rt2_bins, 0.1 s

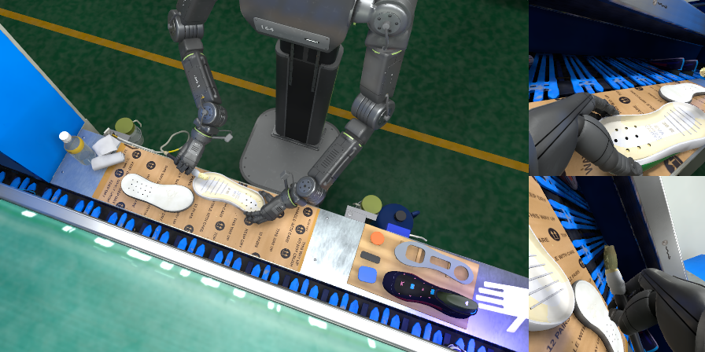R 435 -227 92, 34 -38 -86, 94 9 33, 0, tips 12 38 101, 17 44 103, 3 38 103, -10 39 101, -22 42 91. L 449 3 26, -14 -75 -65, -98 18 -1, 70, tips 14 2 105, 18 -80 106, 4 -81 105, -10 -81 102, -23 -77 91. Base. Camera 781 188 1252, -33 -14 -93, -34 94 -2

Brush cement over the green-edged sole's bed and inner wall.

0 128 128 124 128 128 128 255 128 126 129 128 128 128 128 128 128 128 128 128 128 128 128 128 128 128 128 128 128 82 128 128 128 128 128 128 128 128 128 128 128 128 128 128 128 128 128 128
